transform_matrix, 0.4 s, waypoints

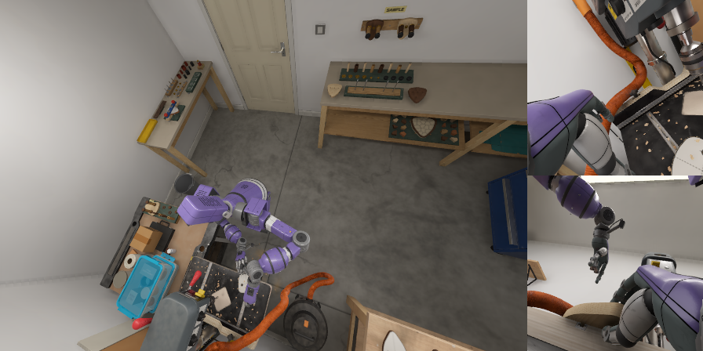R 420 181 203, 83 56 0, 0 0 100, 29, tips 15 24 124, 21 69 125, 4 68 125, -12 67 122. L 488 307 378, 26 1 -97, -97 -2 -26, 56, tips 16 2 125, 15 -96 126, 6 -43 74, -10 -40 66. Base. Camera 180 548 1553, -30 -31 -90, -30 93 -21
right matrix: -0.559 0.003 0.829 0.420 0.829 0.001 0.559 0.181 0.000 1.000 -0.003 0.203; gripper: 0.029; thumb: 0.015 0.024 0.124; index: 0.021 0.069 0.125; middle: 0.004 0.068 0.125; ring: -0.012 0.067 0.122
left matrix: 0.018 -0.965 0.260 0.488 -1.000 -0.017 0.007 0.307 -0.002 -0.260 -0.965 0.378; gripper: 0.056; thumb: 0.016 0.002 0.125; index: 0.015 -0.096 0.126; middle: 0.006 -0.043 0.074; ring: -0.010 -0.040 0.066
base: 0.000 0.000 0.000

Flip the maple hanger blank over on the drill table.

right matrix: -0.559 0.002 0.829 0.420 0.829 0.001 0.559 0.181 0.000 1.000 -0.003 0.203; gripper: 0.018; thumb: 0.015 0.029 0.124; index: 0.021 0.062 0.125; middle: 0.004 0.059 0.125; ring: -0.012 0.059 0.122
left ring: -0.010 -0.040 0.065
